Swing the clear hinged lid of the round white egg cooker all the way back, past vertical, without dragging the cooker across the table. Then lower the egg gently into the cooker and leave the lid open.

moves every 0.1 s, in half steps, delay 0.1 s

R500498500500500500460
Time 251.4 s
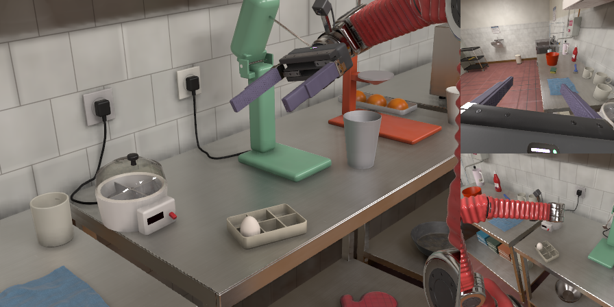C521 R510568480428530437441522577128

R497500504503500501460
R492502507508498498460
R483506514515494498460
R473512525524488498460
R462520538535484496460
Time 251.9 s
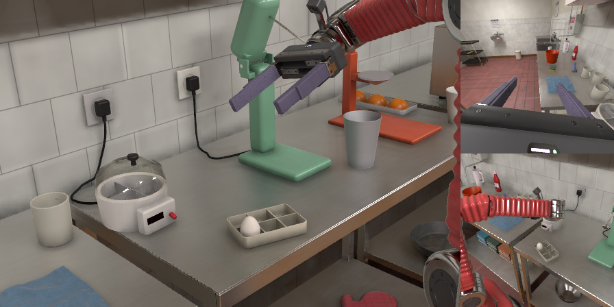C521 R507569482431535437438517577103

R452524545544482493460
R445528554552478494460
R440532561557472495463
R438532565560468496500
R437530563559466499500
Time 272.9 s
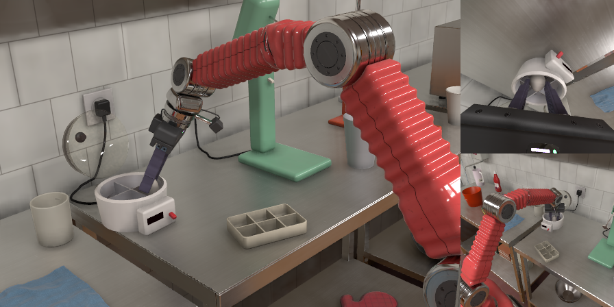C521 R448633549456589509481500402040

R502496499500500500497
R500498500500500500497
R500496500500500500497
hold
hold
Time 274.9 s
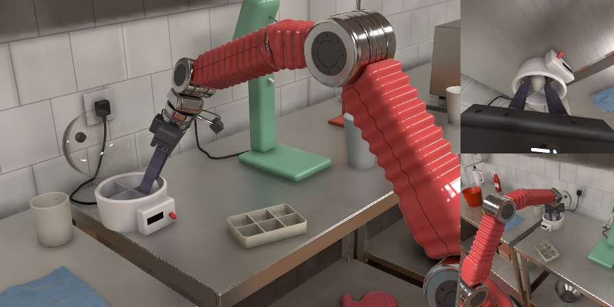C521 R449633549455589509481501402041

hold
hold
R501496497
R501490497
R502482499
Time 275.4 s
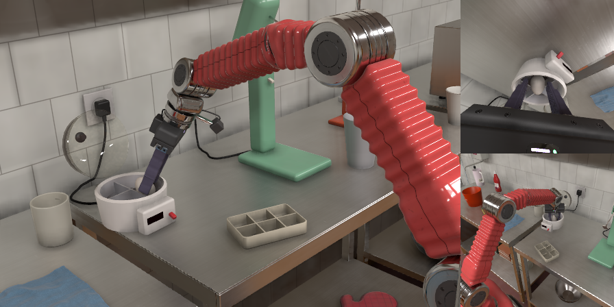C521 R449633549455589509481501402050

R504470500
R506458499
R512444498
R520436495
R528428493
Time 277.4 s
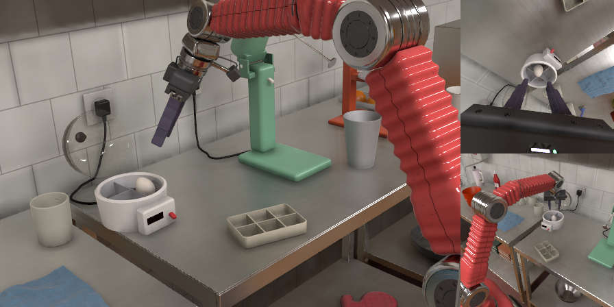C521 R459605546455589509481501402050

hold
hold
hold
hold
hold
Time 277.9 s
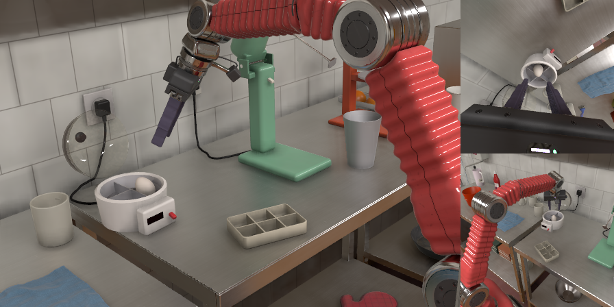C521 R459605546455589509481501402050

hold
hold
hold
hold
hold
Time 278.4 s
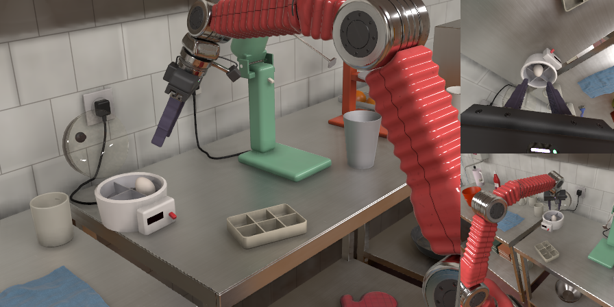C521 R459605546455589509481501402050

hold
hold
hold
hold
hold
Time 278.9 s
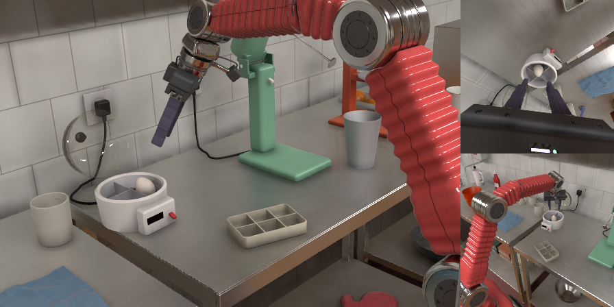C521 R459605546455589509481501402050

done
